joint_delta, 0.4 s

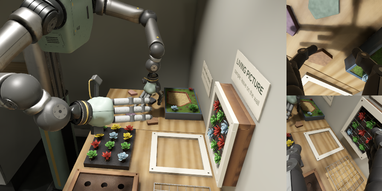R joints -30 65 46 93 -71 40 97, 464 -472 355, 56 74 -37, 81 -41 42, 126, tips 0 -75 145, 23 74 147, 0 74 147, -23 74 147. L joints 76 15 -107 89 -68 -14 23, 476 35 67, 2 -2 -100, 76 65 1, 67, tips 0 44 145, 23 -100 131, 0 -40 147, -23 -100 131. Torso joints 925. Base. Camera 600 -1016 721, -14 86 -49, 98 17 1

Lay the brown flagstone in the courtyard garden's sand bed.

R500501499499500500500500 L536429444467553529231501t500499500i500497497m500498500r500497497 B500500500
